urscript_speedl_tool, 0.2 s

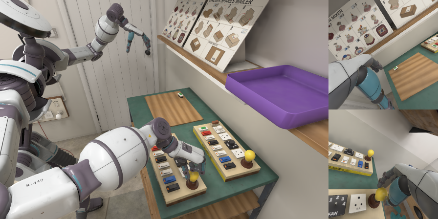R 104 603 449, 12 99 -3, 97 -12 -22, 7, tips 1 39 153, 43 77 155, 8 56 87. L -184 315 1227, 0 100 0, -96 0 -29, 119, tips 22 14 152, 30 -130 154, 6 -130 154. Base. Camera 727, -1 55 83, 100 2 0

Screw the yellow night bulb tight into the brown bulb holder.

speedl(in_tool([0.000, 0.000, 0.000, 0.00, 0.00, 0.00]), a=5) # right
rq_move(244) # right
set_thumb([0.026, -0.014, -0.001]) # right
set_index([-0.017, 0.014, 0.001]) # right
set_middle([0.000, 0.000, 0.000]) # right
speedl(in_tool([0.000, 0.000, 0.000, 0.00, 0.00, 0.00]), a=5) # left
rq_move(0) # left
set_thumb([0.000, 0.000, 0.000]) # left
set_index([0.000, 0.000, 0.000]) # left
set_middle([0.000, 0.000, 0.000]) # left
set_base([0.000, 0.000, 0.00])
